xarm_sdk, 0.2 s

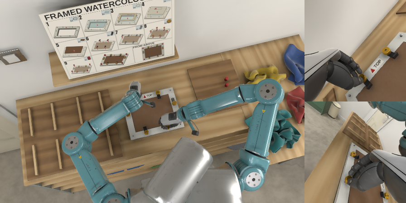R 404 -44 874, -1 -1 -100, 29 96 -1, 5, tips 15 37 124, 24 57 126, 7 57 126. L 587 61 876, 0 -1 -100, -98 18 0, 5, tips 15 -37 124, 24 -57 125, 7 -57 126. Base. Camera 65 119 2159, 35 -9 -93, -25 -97 0
right.set_servo_cartesian([404.1, -44.2, 874.3, -179.5, -0.2, 163.2])
right.set_gripper_position(48)
right.move_thumb(15.5, 36.6, 123.8)
right.move_index(24.0, 56.8, 125.5)
right.move_middle(6.7, 57.1, 125.7)
left.set_servo_cartesian([587.0, 60.8, 875.7, 179.9, -0.5, -100.4])
left.set_gripper_position(48)
left.move_thumb(14.8, -36.8, 123.9)
left.move_index(24.2, -57.1, 125.0)
left.move_middle(6.6, -57.3, 125.6)
base.move(0.0, 0.0, 0.0)

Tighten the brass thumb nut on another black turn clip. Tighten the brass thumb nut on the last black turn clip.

right.set_servo_cartesian([405.7, -44.0, 874.5, -179.7, -0.2, 174.9])
right.set_gripper_position(53)
right.move_thumb(15.5, 36.4, 123.9)
right.move_index(24.0, 56.7, 125.5)
right.move_middle(6.7, 57.5, 125.7)
left.set_servo_cartesian([587.8, 60.0, 875.3, 179.7, -0.1, -88.6])
left.move_index(23.6, -56.9, 125.4)
left.move_middle(6.6, -57.3, 125.7)
